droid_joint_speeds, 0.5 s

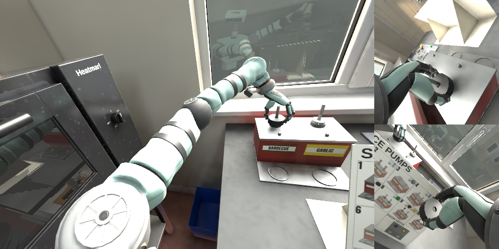R joints 116 71 -82 75 133 -77 18, 633 -240 296, 0 1 -100, 83 56 0, 47, tips 13 9 105, 20 69 105, 6 69 105. L joints 92 51 -55 37 142 -100 -32, 678 281 160, -1 0 -100, -38 93 0, 47, tips 13 -9 104, 21 -69 105, 6 -69 105. Torso joints 180. Base. Head 54 26. Camera 160 73 498, 43 73 -54, 79 -59 -17

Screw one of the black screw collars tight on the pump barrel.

[0.00, 0.00, 0.00, 0.00, 0.00, 0.00, 0.00, 0.60, 0.000, 0.000, 0.000, 0.000, 0.000, 0.000, 0.000, 0.000, 0.000, -0.12, 0.26, -0.07, 0.58, -0.28, 0.50, 0.49, 0.31, -0.001, 0.027, 0.002, 0.003, -0.023, 0.001, 0.000, -0.023, 0.002, 0.000, 0.000, 0.000, 0.000, 0.00, 0.00]
